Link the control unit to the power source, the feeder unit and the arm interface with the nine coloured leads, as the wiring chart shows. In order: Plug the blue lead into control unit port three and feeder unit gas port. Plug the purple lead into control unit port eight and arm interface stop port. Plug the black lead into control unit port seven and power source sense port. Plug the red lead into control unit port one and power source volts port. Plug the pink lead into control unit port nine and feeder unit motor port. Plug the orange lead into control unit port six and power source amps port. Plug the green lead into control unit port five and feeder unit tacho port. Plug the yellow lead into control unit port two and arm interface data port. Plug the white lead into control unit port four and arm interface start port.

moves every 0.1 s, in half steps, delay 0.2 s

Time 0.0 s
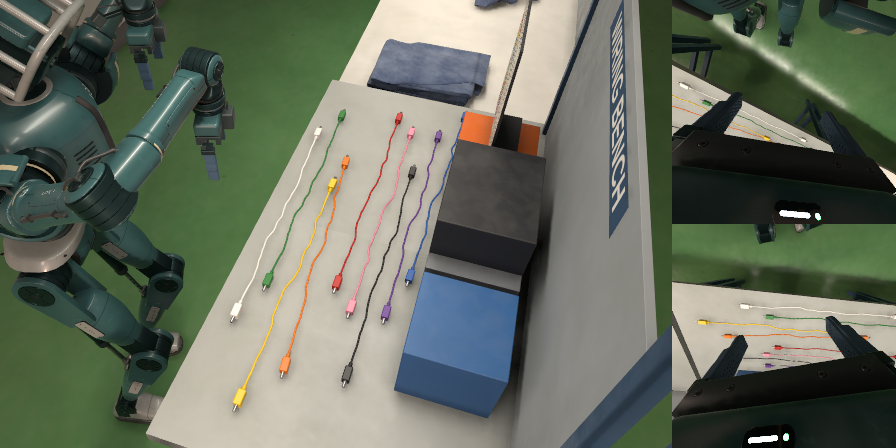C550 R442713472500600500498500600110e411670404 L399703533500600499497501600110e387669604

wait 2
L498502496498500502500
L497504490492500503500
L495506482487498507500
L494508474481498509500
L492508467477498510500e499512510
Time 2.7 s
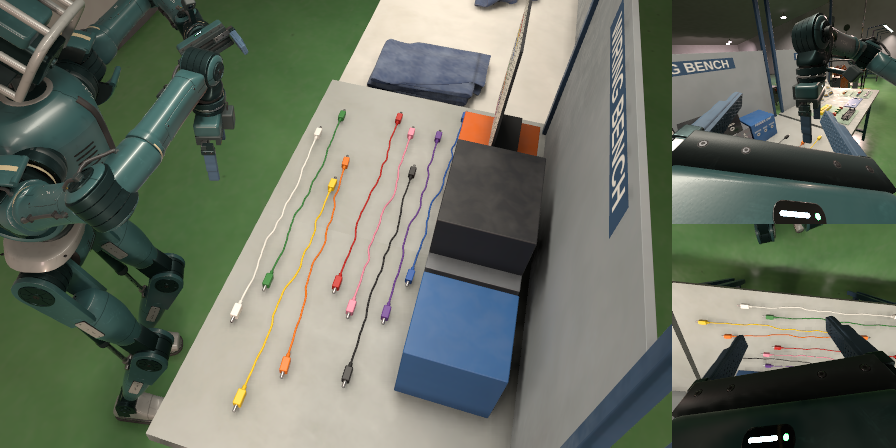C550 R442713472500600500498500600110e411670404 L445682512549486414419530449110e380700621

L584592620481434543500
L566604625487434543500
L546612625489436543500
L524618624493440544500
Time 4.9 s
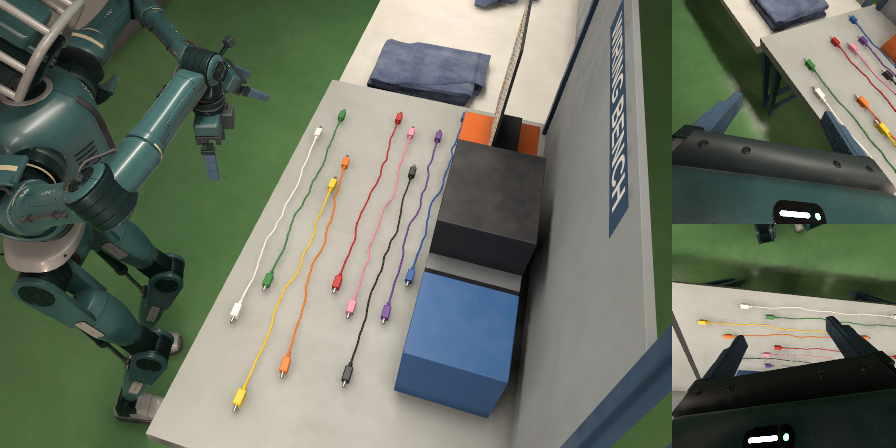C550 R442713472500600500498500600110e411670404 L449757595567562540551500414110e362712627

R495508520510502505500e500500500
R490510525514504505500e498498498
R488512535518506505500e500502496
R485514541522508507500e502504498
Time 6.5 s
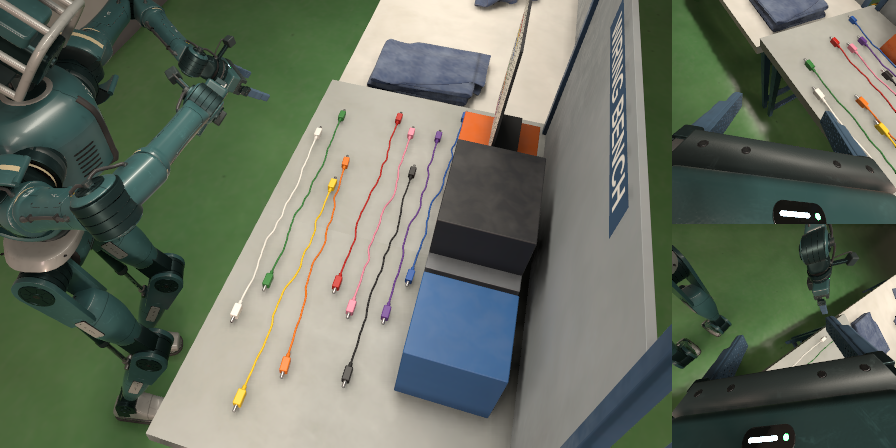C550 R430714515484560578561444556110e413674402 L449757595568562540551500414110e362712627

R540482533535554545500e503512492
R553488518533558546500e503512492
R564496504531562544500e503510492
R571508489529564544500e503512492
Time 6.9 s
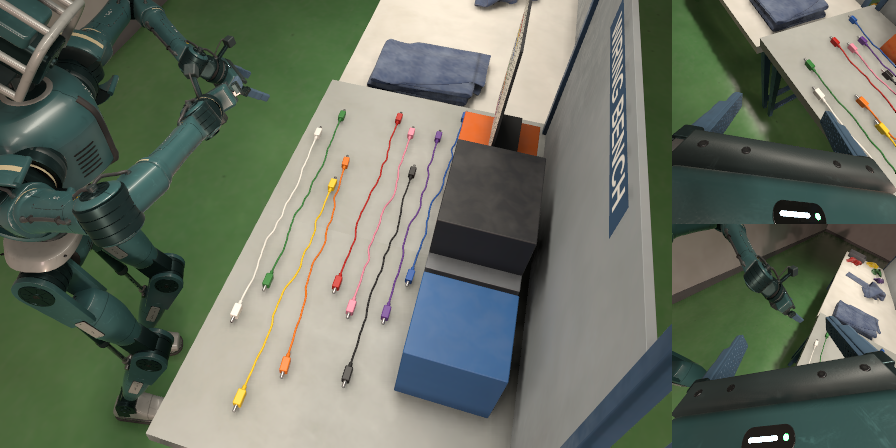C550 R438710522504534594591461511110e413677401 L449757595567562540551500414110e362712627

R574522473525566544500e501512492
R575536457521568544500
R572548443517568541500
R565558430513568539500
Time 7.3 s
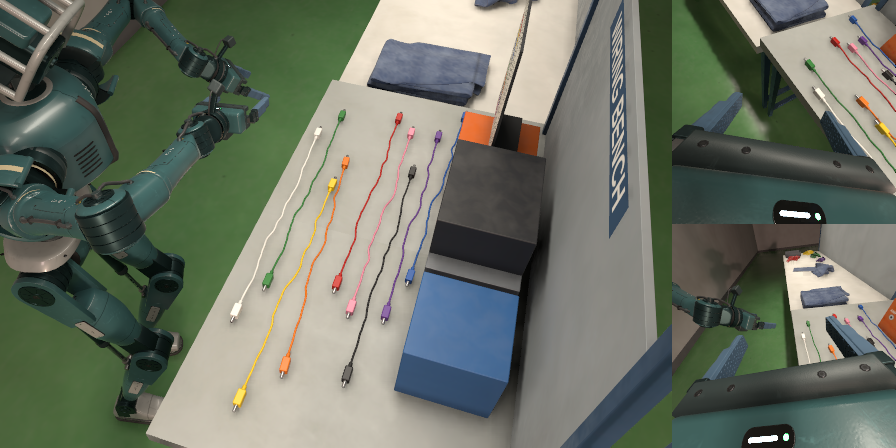C550 R452713518536524590593491465110e414679399 L449757595567562540551500414110e362712627

R556568418508568537500
R544572409504568534500
R531576400502566532500
R517576393498564528500
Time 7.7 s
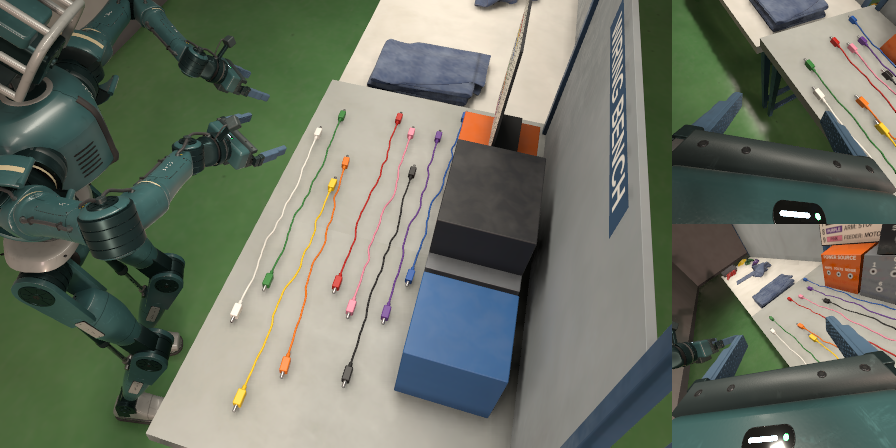C550 R465727502568533565563520425110e414681398 L449757595567562540551500414110e362712627

R504572390492562524500
R491566391489558521500
R483558397489554519500
R475550400487550517500
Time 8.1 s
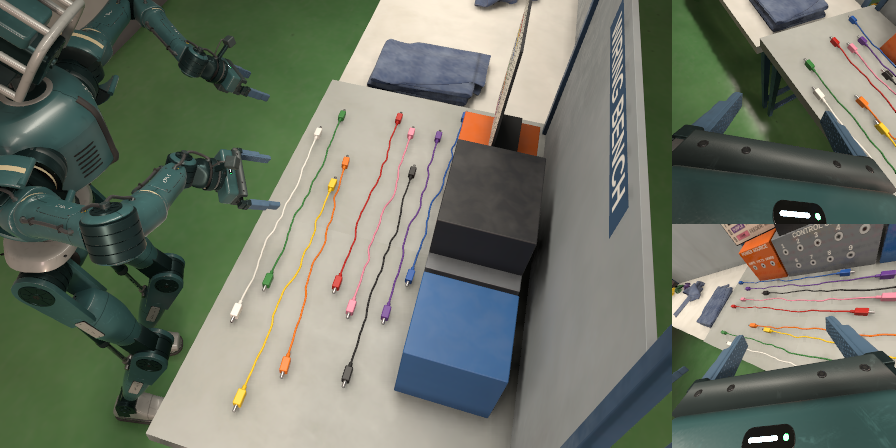C550 R468743479583549528516526405110e414683397 L449757595567562540551500414110e362712627

R468540408485544513500
R466532415483540511500
R467526424483536509500
R468518434485530507500
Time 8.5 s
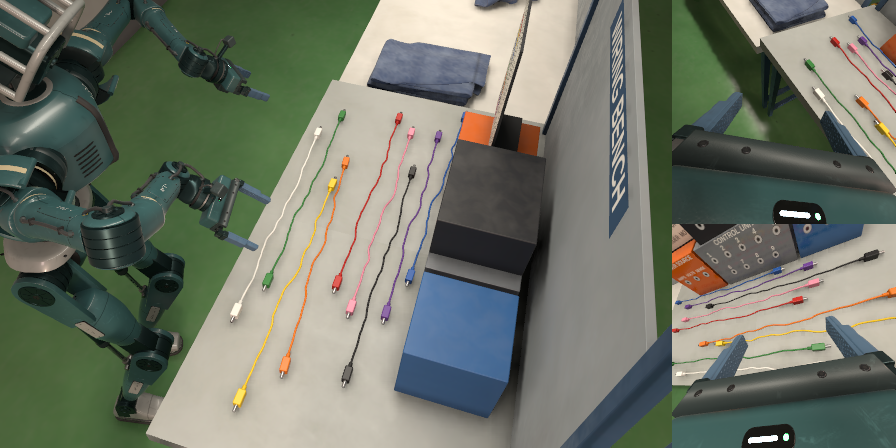C550 R462753458580560493479516404110e414684396 L449757595567562540551500414110e362712627

R472512444487524507500
R475508454488520505500
R480504467490516503500
R486504477494512502500
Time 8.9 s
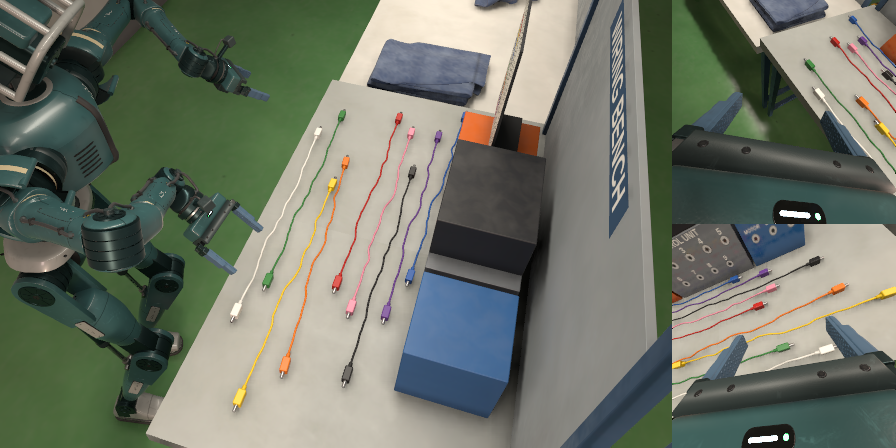C550 R455757444572562470458505409110e414685395 L449757595567562540551500414110e362712627

R491502485496506502500
hold
hold
hold
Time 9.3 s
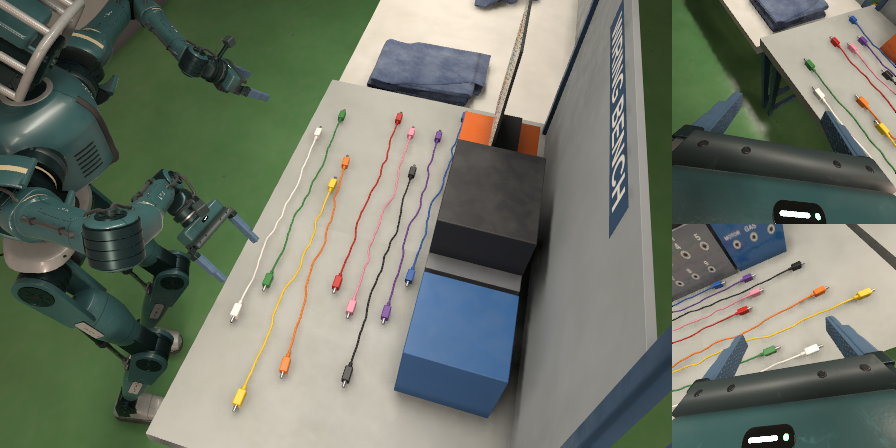C550 R452757439569562462452500412110e414685395 L449757595567562540551500414110e362712627

B501501499
B507504495
R500500500500502500500 B517509488
B528515482
B537520476
B544524470
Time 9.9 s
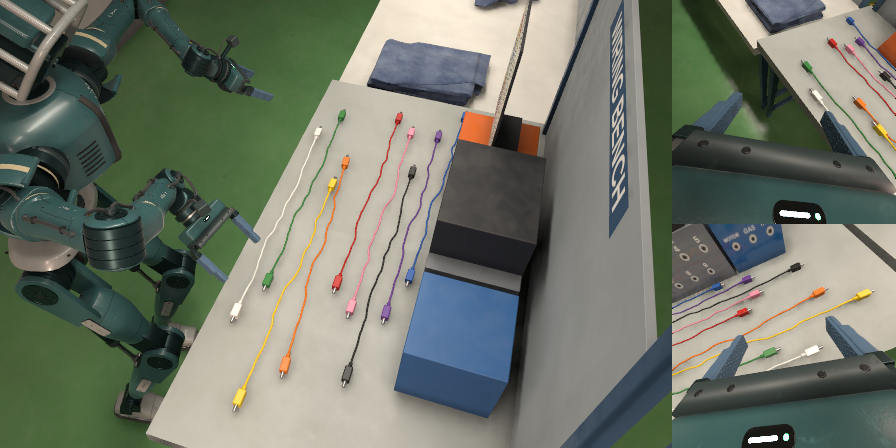C550 R454757439568562461450500413110e416685396 L453757595568562539550500413110e367712628

B550526466
B555528463
L502502500 B558530461
B558530460
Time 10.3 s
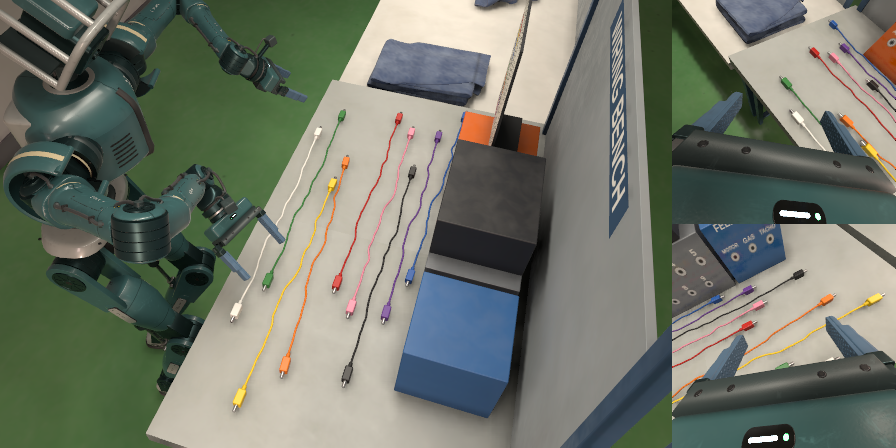C550 R468757439565562455443500418110e426685400 L481757595571562533542500409110e397712635

B557529462
B554528464
B549526467
B543523471
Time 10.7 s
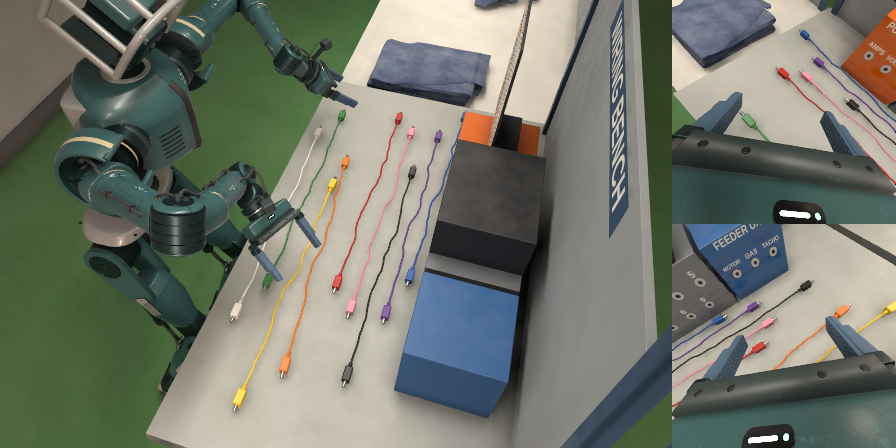C550 R488757437558562447432500426110e443685404 L522757590575562524530500405110e449712641

B535518476
B526513482
B516509489
B506504495
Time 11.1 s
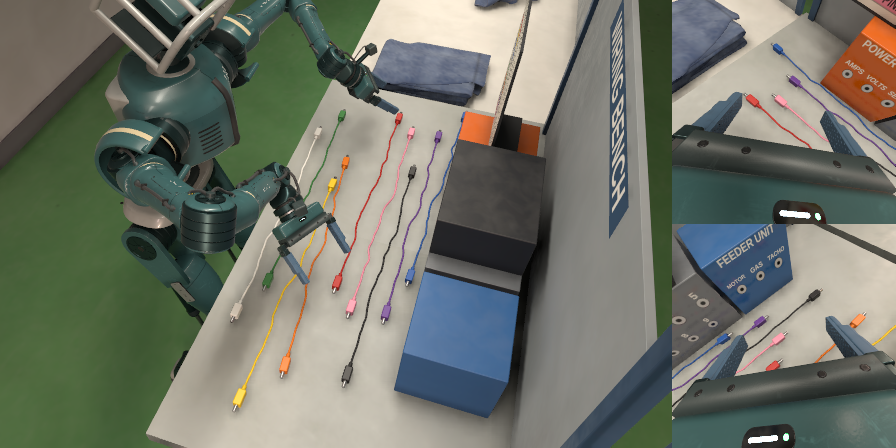C550 R500757435554562442427500432110e450685405 L545758584576562518523500403110e471712641

hold
hold
hold
hold
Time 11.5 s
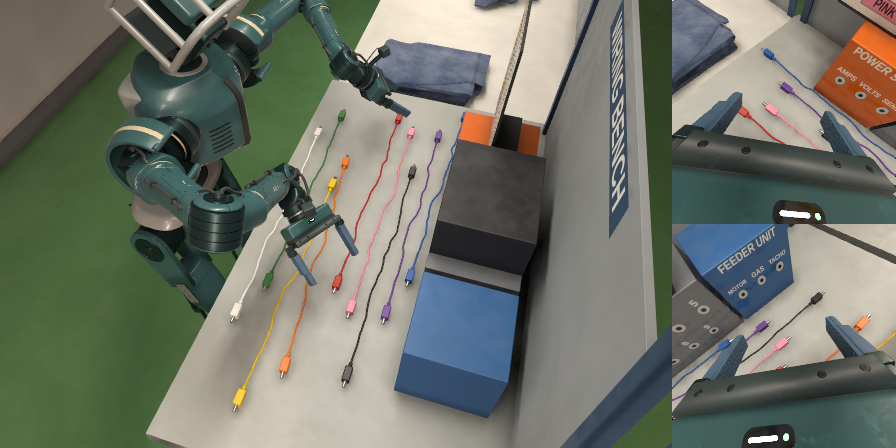C550 R502757434552562441425500433110e452685405 L550757582577562516521500402110e478712640

hold
hold
R517510511500508500468 L523510510500492500468
R538522525500518500500 L551522522500484500500
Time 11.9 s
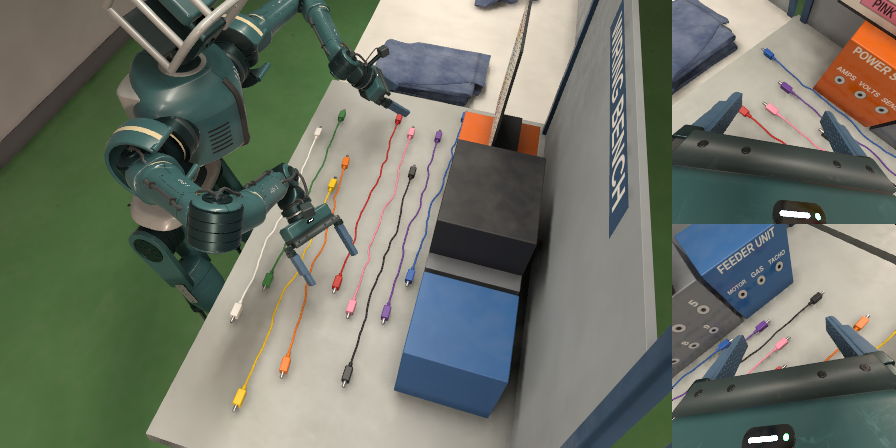C550 R502757434552562441425500433110e452685405 L550757582577562516520500402110e478712640

R560536536500526500500 L576536531500478500500
R571542543500532500500 L590542536500472500500
R575544547500534500500 L596542539500470500500
R577546551500534500500 L598544539500470500500
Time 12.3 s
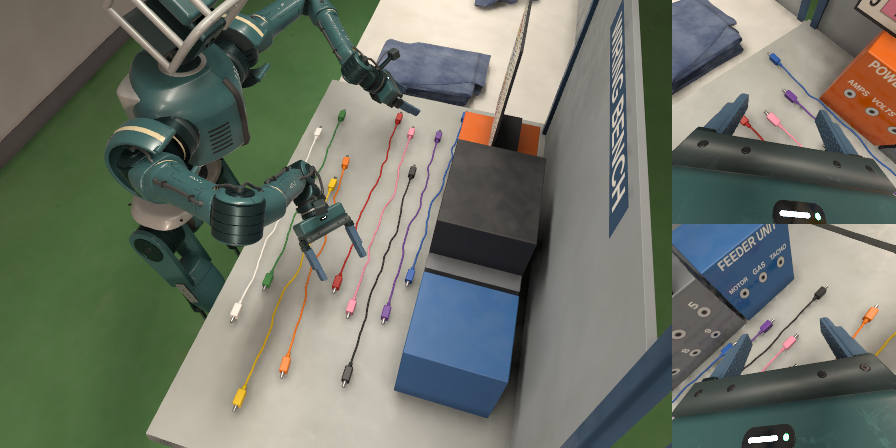C550 R510762438545562435418500443091e463689413 L560762587575562524531500405090e484713637

R579546552500536500500 L598544539500468498500
R577546551502534498500 L598544539500468498500e561514436
R569542547502530498500 L588540536500472500500e555514434
R563538542500528498500 L580532532502476500500
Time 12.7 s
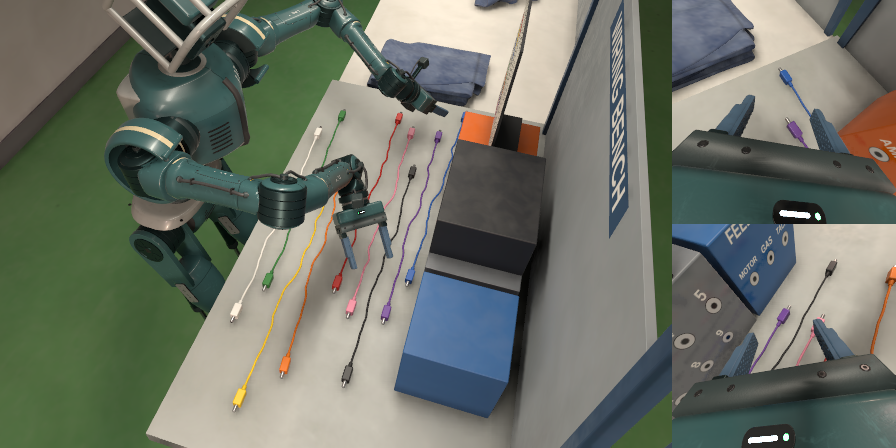C550 R529773450523561424404499470078e481706439 L584773597566562543555500416078e501717622

R554530536500524498500 L564528526500480500500
R540524527500516500500 L551524520500484498500
R529514516500510500500 L535516512500488498500
R519508509500506498500 L522508507500492500500
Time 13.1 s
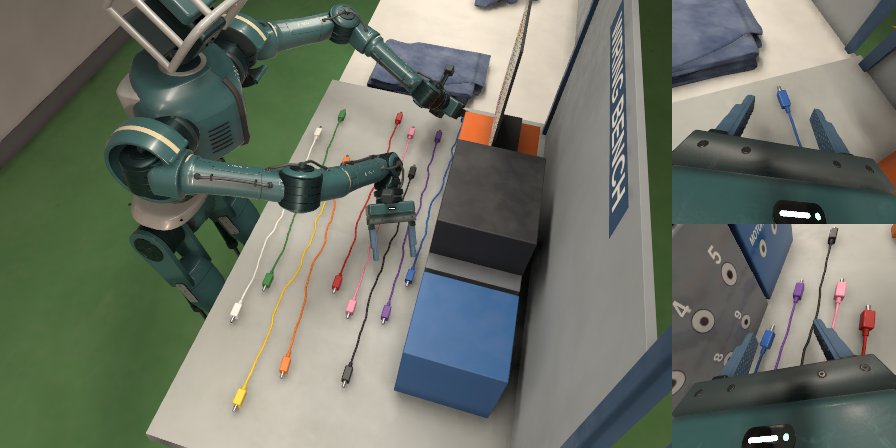C550 R540780458509562422401500489078e485716455 L599779603558562553567500426078e508720612

R512506505500504498500 L514504505500496500500
R506504502 L508502503
L504502500
hold
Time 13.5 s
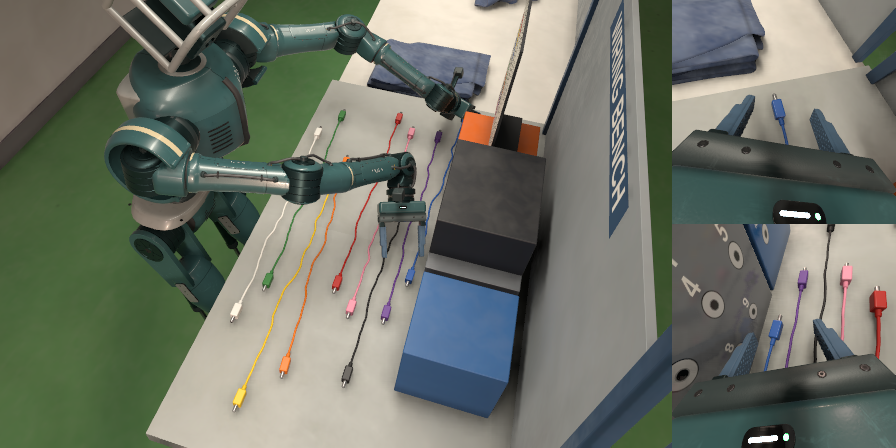C550 R544783461503562421400500496078e484722466 L604782606554562557572500431078e512723605

hold
hold
R500500500500500500497 L500500500500500500469
hold
hold
